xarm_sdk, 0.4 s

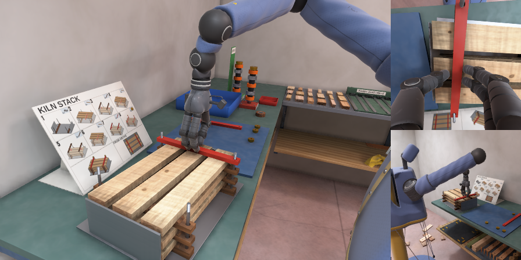R 650 -4 1004, 0 3 -100, -15 99 4, 28, tips 0 -26 176, 15 25 178, -15 25 178. Base. Camera 193 617 1372, 55 -74 -39, -79 -61 5
arm.set_servo_cartesian([650.0, -4.2, 1004.2, 178.0, 0.1, -171.4])
arm.set_gripper_position(158)
arm.move_thumb(0.0, -25.8, 176.1)
arm.move_index(15.2, 24.9, 178.3)
arm.move_middle(-15.2, 25.0, 178.3)
base.move(0.0, 0.0, 0.0)

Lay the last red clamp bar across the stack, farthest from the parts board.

arm.set_servo_cartesian([678.0, -59.6, 1020.5, 178.3, -0.1, -169.9])
arm.set_gripper_position(159)
arm.move_thumb(0.0, -25.3, 176.4)
arm.move_index(15.2, 25.0, 178.3)
arm.move_middle(-15.2, 24.6, 178.2)
base.move(-0.1, 0.0, 0.0)
